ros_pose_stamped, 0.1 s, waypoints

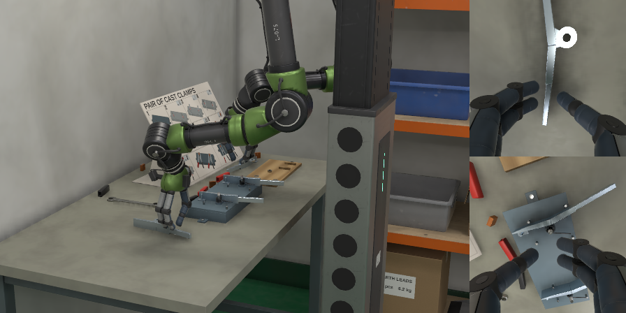R 283 -131 927, 0 0 -100, -98 19 0, 22, tips 0 -20 145, 12 19 146, -12 18 146. L 319 216 838, 2 10 -99, -23 -97 -10, 22, tips 0 20 146, 12 -19 147, -12 -19 147. Base. Camera -558 1832 1549, 38 -88 -28, -92 -40 0
right_pose: {position: {x: 0.2826, y: -0.1308, z: 0.9274}, orientation: {x: 0.636, y: -0.772, z: 0.001, w: 0.001}}
right_gripper: {position: 0.0217}
right_thumb: {thumb_x: 0.0000, thumb_y: -0.0200, thumb_z: 0.1452}
right_index: {index_x: 0.0115, index_y: 0.0192, index_z: 0.1464}
right_middle: {middle_x: -0.0115, middle_y: 0.0184, middle_z: 0.1463}
left_pose: {position: {x: 0.3187, y: 0.2163, z: 0.8378}, orientation: {x: -0.992, y: 0.116, z: -0.002, w: 0.052}}
left_gripper: {position: 0.0216}
left_thumb: {thumb_x: 0.0000, thumb_y: 0.0198, thumb_z: 0.1456}
left_index: {index_x: 0.0115, index_y: -0.0189, index_z: 0.1468}
left_middle: {middle_x: -0.0115, middle_y: -0.0189, middle_z: 0.1468}
base: {forward: 0.0000, left: 0.0000, turn_left: 0.000}

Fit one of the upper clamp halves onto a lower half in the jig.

right_pose: {position: {x: 0.2830, y: -0.1308, z: 0.9273}, orientation: {x: 0.636, y: -0.771, z: 0.001, w: 0.003}}
right_gripper: {position: 0.0219}
right_thumb: {thumb_x: 0.0000, thumb_y: -0.0195, thumb_z: 0.1451}
right_index: {index_x: 0.0115, index_y: 0.0190, index_z: 0.1464}
right_middle: {middle_x: -0.0115, middle_y: 0.0187, middle_z: 0.1464}
left_pose: {position: {x: 0.3196, y: 0.2161, z: 0.8211}, orientation: {x: -0.992, y: 0.113, z: -0.005, w: 0.049}}
left_gripper: {position: 0.0222}
left_thumb: {thumb_x: 0.0000, thumb_y: 0.0198, thumb_z: 0.1454}
left_index: {index_x: 0.0115, index_y: -0.0185, index_z: 0.1466}
left_middle: {middle_x: -0.0115, middle_y: -0.0185, middle_z: 0.1466}
base: {forward: 0.0004, left: 0.0003, turn_left: 0.000}
